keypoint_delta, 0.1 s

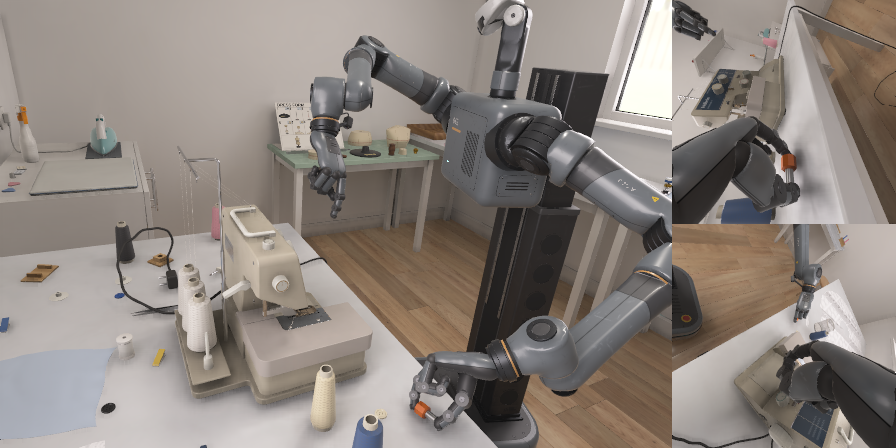R -25 312 910, -42 91 7, 52 30 -80, 0, tips 35 77 95, 30 110 121, 6 40 65, -13 38 60. L 185 551 545, -49 77 -40, 76 16 -63, 20, tips 16 -20 123, 26 -69 125, 6 -45 63, -14 -43 56. Base. Camera 1312, 2 38 92, 100 -6 0

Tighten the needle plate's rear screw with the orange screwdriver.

Rt500500500i500499500m500500500r500500500 L500502501487496508510500489t502488498i499512497r500500500 B500500500
